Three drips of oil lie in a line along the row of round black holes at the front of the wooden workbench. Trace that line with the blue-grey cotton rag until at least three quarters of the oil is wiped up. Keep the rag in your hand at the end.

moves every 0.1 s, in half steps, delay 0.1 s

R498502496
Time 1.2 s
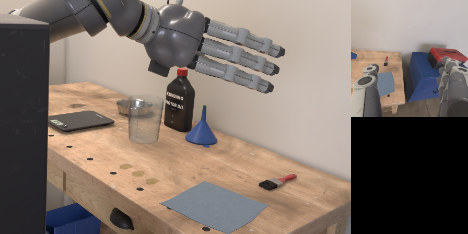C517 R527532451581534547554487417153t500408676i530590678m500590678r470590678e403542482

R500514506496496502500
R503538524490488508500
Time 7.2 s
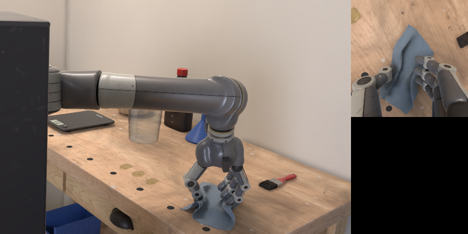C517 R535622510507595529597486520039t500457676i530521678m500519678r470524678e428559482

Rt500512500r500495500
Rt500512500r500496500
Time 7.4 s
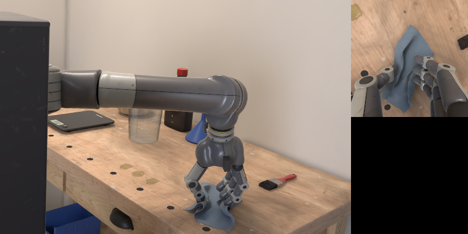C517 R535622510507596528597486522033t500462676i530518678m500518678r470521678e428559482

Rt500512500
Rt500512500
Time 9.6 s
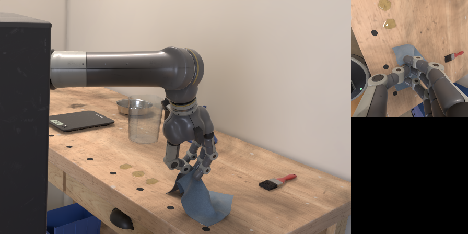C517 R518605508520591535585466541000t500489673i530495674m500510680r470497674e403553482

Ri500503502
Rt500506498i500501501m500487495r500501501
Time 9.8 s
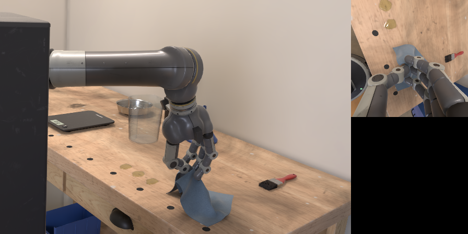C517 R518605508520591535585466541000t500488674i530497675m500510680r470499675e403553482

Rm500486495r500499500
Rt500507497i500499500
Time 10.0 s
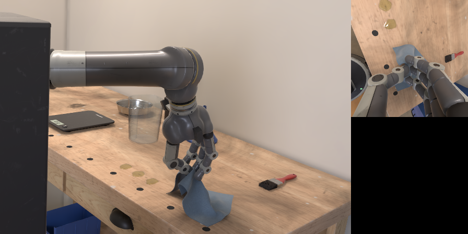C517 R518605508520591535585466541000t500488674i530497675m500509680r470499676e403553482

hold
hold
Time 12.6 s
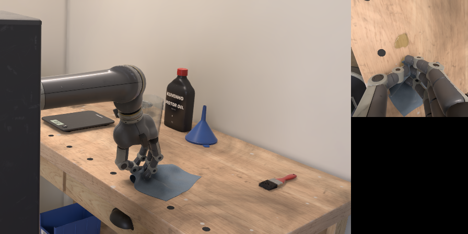C517 R485623543517591537583466545000t500487674i530497675m500509681r470498675e382572476

R481500519502498500500
R481500519502496500500e510510502
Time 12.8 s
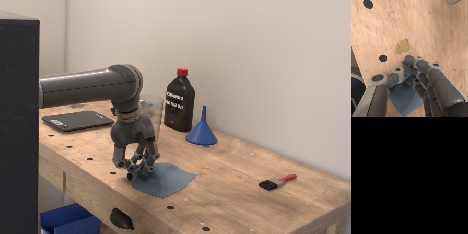C517 R482623546516591538582466545000t500487674i530497675m500509681r470498675e381571476

R481502519e510510502
R481502519500498502500e508506502
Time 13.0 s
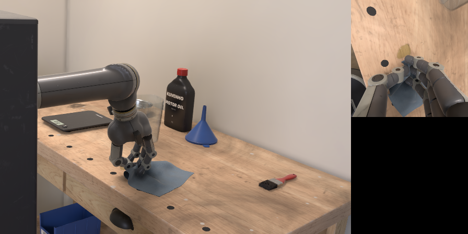C517 R481623548516591538582466546000t500487674i530497675m500509681r470498675e381572476

R479500521502496502500
R481500521
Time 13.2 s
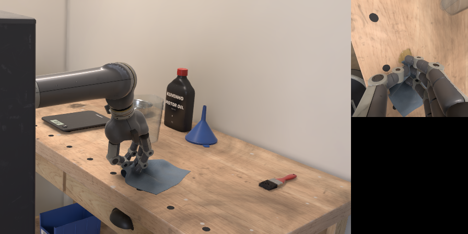C517 R478623550515591538582467547000t500487674i530497675m500509681r470498675e381572475

R481500519
R481500519500498500500
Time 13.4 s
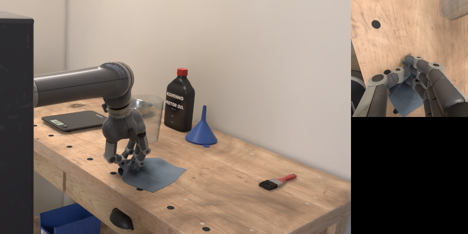C517 R476623553515591539582467547000t500487674i530497675m500509681r470498675e381572475

R481500519500496502500
R481500519502496502500e504508500
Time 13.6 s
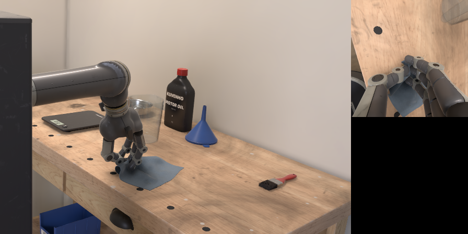C517 R473623556514591539581467549000t500487674i530497675m500509681r470498675e381571475

R481500521
R481502521502498500500
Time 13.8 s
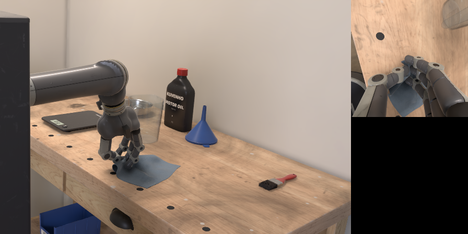C517 R471623557513591539581467549000t500487674i530497675m500509681r470498675e381571475

R479500521
R479500519502498502500
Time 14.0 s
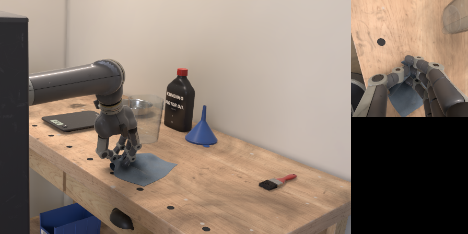C517 R469623560513591540580467550000t500487674i530497675m500509681r470498675e380572475

R479500519502496502500
R481500519e498506498
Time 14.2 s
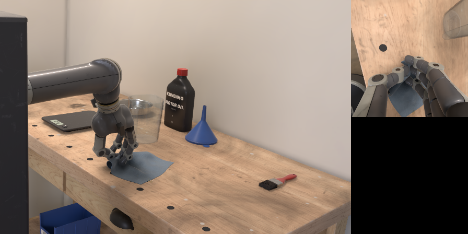C517 R466623563512591540580467550000t500487674i530497675m500509681r470498675e380571475

R481500519e498508498
R479500519500498500500e498508498
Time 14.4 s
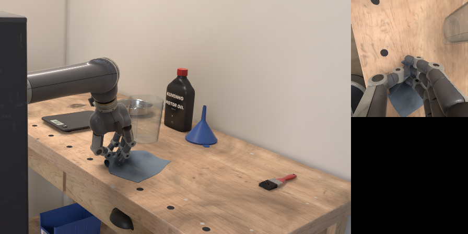C517 R464623566512591540580467551000t500487674i530497675m500509681r470498675e380571475

R481500519502496502500e500506498
R488500511
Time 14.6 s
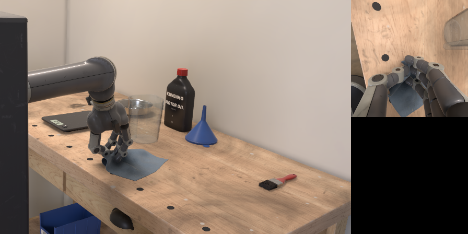C517 R461623568510591541579468552000t500487674i530497675m500509681r470498675e380572475

hold
R500500498500500500500
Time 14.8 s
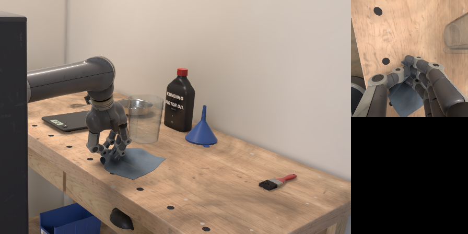C517 R461622569510591541579468552000t500487674i530497675m500509681r470498675e380572475

hold
hold
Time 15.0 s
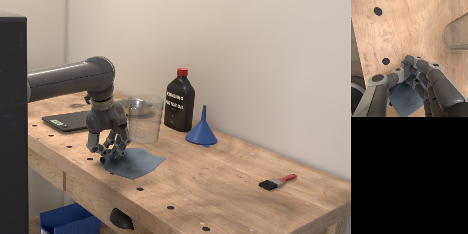C517 R461622569510591541579468552000t500487674i530497675m500509681r470498675e380571475

hold
hold
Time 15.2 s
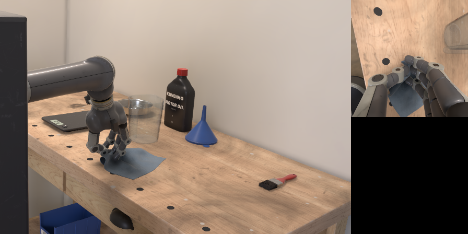C517 R461622569510591541579468552000t500487674i530497675m500509681r470498675e380571475

R502502496
hold
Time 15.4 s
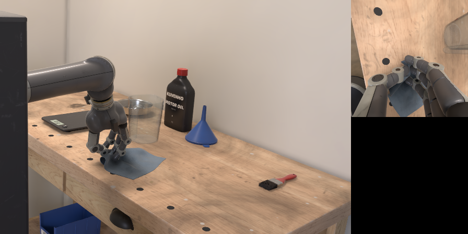C517 R461623569510591541579468552000t500487674i530497675m500509681r470498675e380572475

hold
Rt500508497
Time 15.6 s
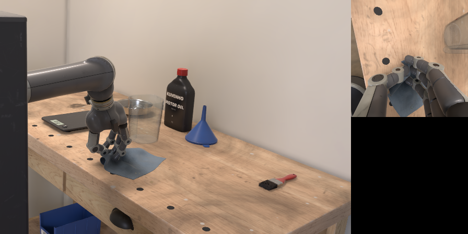C517 R461623569510591541579468552000t500487674i530497675m500509681r470498675e380572475

Rr500499500
Rt500510496i500499499m500486494
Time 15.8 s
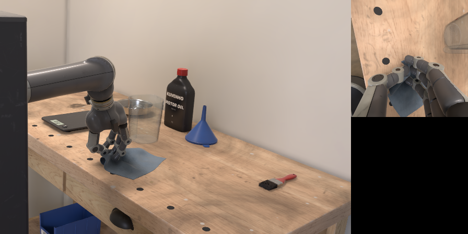C517 R461623569510591541579468552000t500487674i530497675m500509681r470498675e380572475

R502500490t500511495i500498499m500485493r500498499
R505500478t500513494i500497498m500484492r500497498
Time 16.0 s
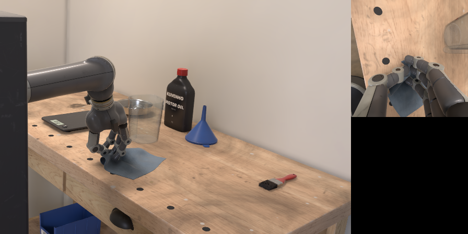C517 R461622568510591541579468552000t500488674i530496675m500509681r470498675e380571475

R509500470500502500500t500515493i500497498m500483492r500496498
R513498469i500497499
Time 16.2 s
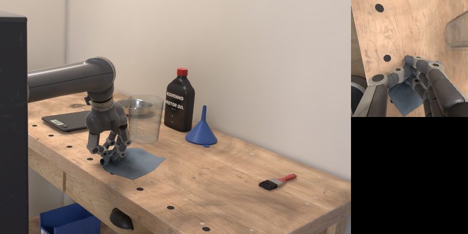C517 R461623566510591541579468552000t500488674i530495674m500510681r470497674e379571475

R515498471t500512494i500499500m500483493r500499500
R517498473498502500500t500507497i500503502m500486494r500503502e498506498
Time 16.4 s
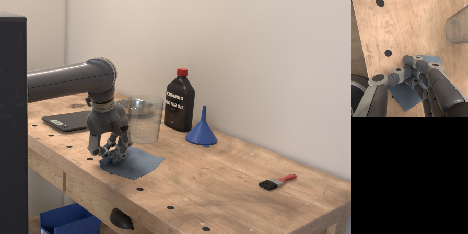C517 R463622562511591541579467551000t500489674i530493674m500510681r470495674e378571474

R519500475e500510498
R521500475500502498500e502508500
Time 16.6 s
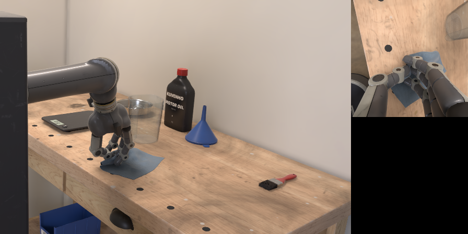C517 R465622560511591540580468551000t500489674i530494674m500510681r470496675e378571474

R523500475500504498500e498504498
R523502475e502504500
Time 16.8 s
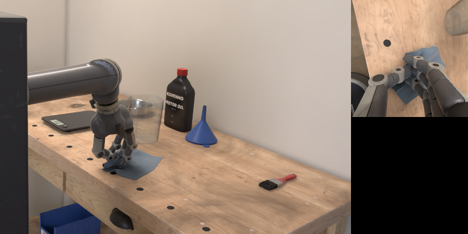C517 R467622558512591540580467550000t500488674i530496675m500510681r470497675e378572474

R521502475498502500500e504508500
R521500475498502500500
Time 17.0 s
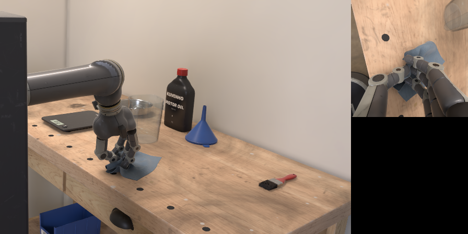C517 R469622555513591540580467549000t500488674i530496675m500510681r470497675e378572474

R523500475
R523500475500502500500
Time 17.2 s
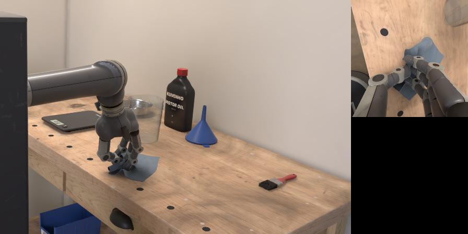C517 R472622553513591539581467549000t500488674i530496675m500510681r470497675e379572475

R523500475500504498500
R521500473
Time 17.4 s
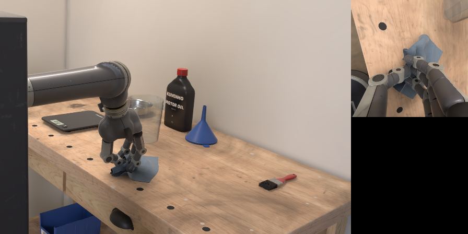C517 R475622549514591539581467548000t500488674i530496675m500510681r470497675e380571475

R519502475498502500500
R521500475498504500500e504508500
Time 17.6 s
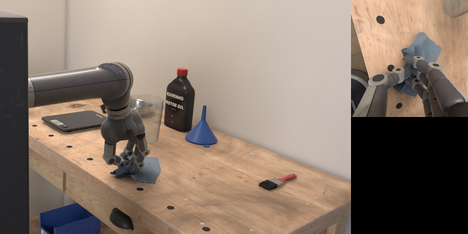C517 R477622548515591539581467548000t500488674i530496675m500510681r470497675e380571475

R521500475e506512500
R521500475500502498500
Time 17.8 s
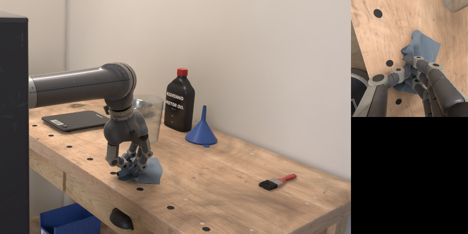C517 R480622545515591538582467547000t500488674i530496675m500510681r470497675e381571476

R521500475
R521500473500504500500
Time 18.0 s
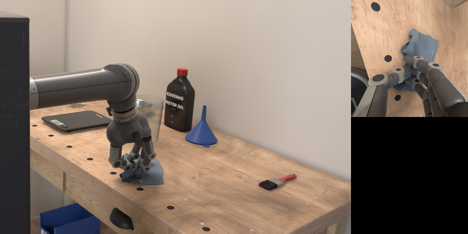C517 R482622542516591538582466546000t500488674i530496675m500510681r470497675e382571476

R521500473
R519500475498502498500
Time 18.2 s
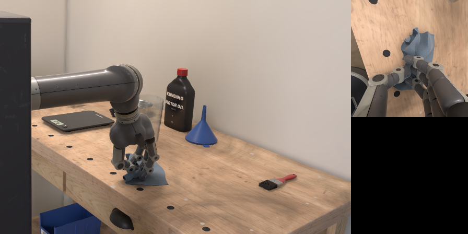C517 R485622540516591538583467545000t500488674i530496675m500510681r470497675e382571476

R519500475498502498500
R519500475500504498500e510510502
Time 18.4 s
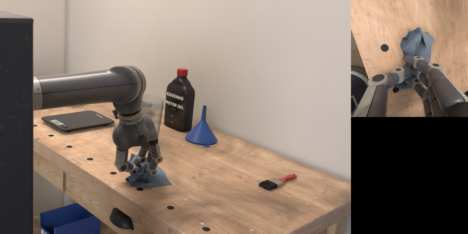C517 R487623537517591537583467545000t500488674i530496675m500510681r470497675e383570476

R519500473e510512502
R517498473500502498500e512504503
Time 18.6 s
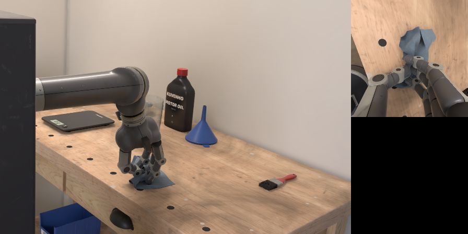C517 R489623535518591536583466543000t500488674i530496675m500510681r470498675e383571476

R517498475498502500500e514506503
R519500475498504500500e520506505
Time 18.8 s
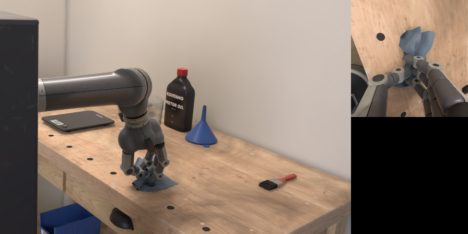C517 R492622532518591536584466543000t500488674i530496675m500510681r470498676e384571477

R519500473
R519500473500502498500
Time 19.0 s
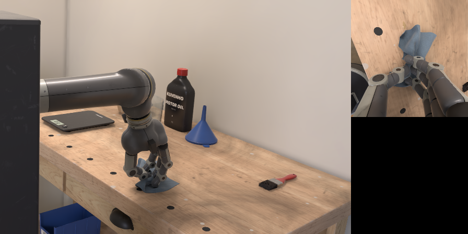C517 R494623530519592535584467542000t500488674i530496675m500510681r470498676e385571477

R521496473500504498500
R525492469500508500500
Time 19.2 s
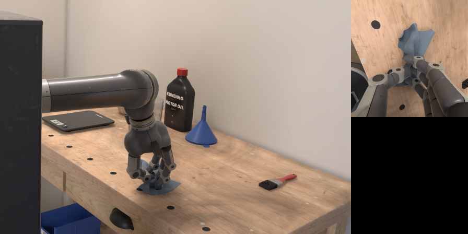C517 R496623528520592535584466541000t500488674i530496675m500510681r470498676e385571477

R523476471502516504500
R519456479506526508500e529484511
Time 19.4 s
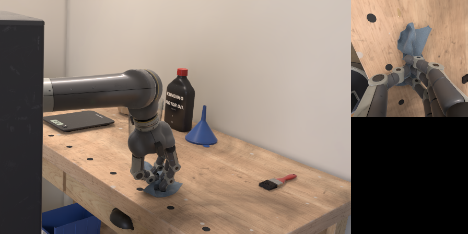C517 R499620524521592534587467536000t500488674i530496675m500510681r470498676e387568478

R515442485506532510500e529480511
R513438485507534512500t500508496m500485494r500499499
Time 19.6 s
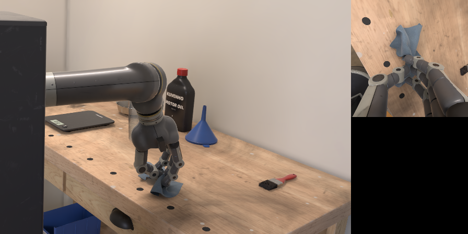C517 R502614523521591534592469524000t500488674i530496675m500510681r470498676e388566479

R511438487509534512500t500511495i500498499m500484493r500498499
R511438487508534510500t500513493i500497498m500482492r500497498
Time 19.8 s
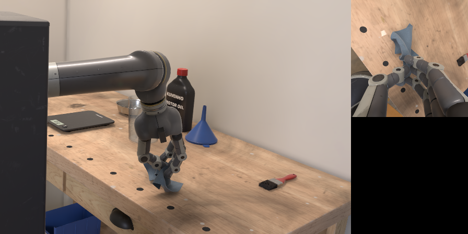C517 R503607522522591534596473511000t500488674i530496675m500510681r470497675e389561479

R512438489506534510500t500516492i500496498m500481492r500496498e539476510
R512440489507532512500t500518491i500496498m500480491r500495498e547474512
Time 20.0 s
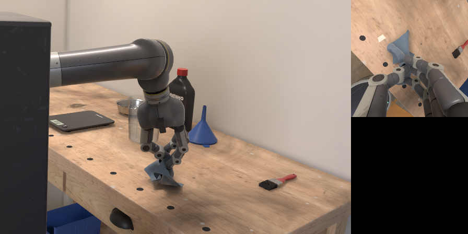C517 R504600521523591534597477497000t500489674i530494674m500510681r470495674e390557480

R513442487507532512500t500520490i500496498m500478490r500495498e547472512
R515440487507534512500
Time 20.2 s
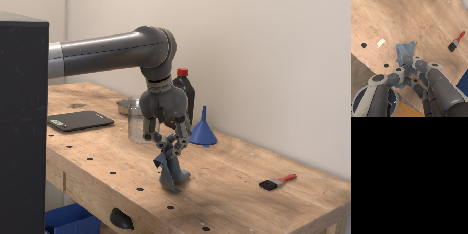C517 R506594520523592533597482484000t500490674i530492673m500510681r470492673e392553481

R514442491506532510500
R512452489506528510500
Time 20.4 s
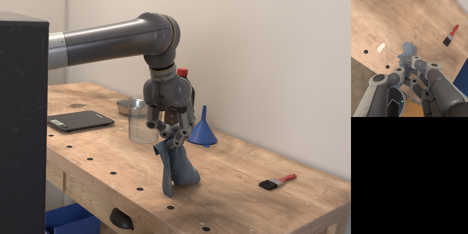C517 R508587519523592533595486472000t500490673i530490672m500511681r470491672e394549481

R506466492504518506500e536494506
R502482494502508502500t500517491i500501500m500478490r500501500
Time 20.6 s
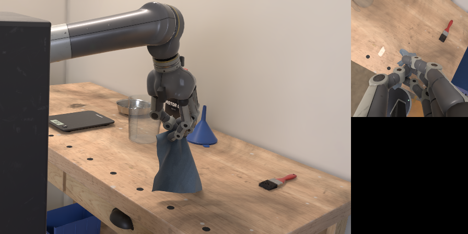C517 R509583518523592533593489464000t500490673i530490672m500511681r470490672e395547481

Rt500515493i500502501m500480492r500502501
Rt500509495i500505502m500483493r500505502
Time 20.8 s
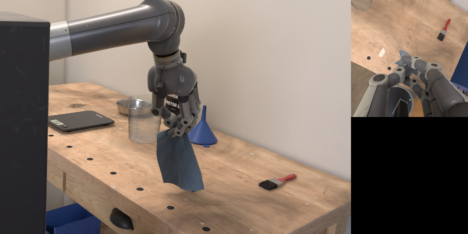C517 R509583518523592533592490463000t500490673i530491672m500511681r470491672e396547481

Rt500506497i500506503m500485494r500506503
hold
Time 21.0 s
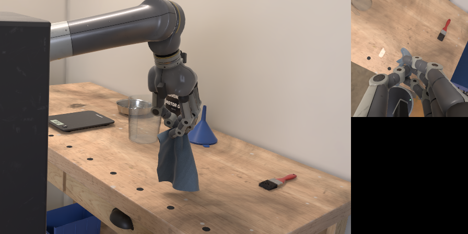C517 R509583518523592533592490463000t500490674i530494673m500511681r470494674e396547481

hold
R496502498
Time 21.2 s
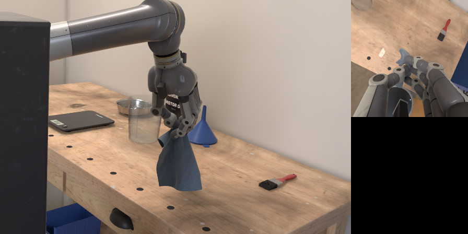C517 R509583518523592533592490463000t500489674i530496675m500511681r470496675e396547481

hold
hold
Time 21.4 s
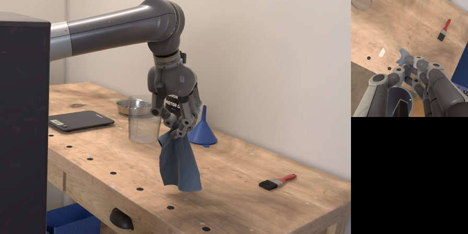C517 R509583518523592533593490463000t500489674i530496675m500511681r470497675e395547481

hold
hold
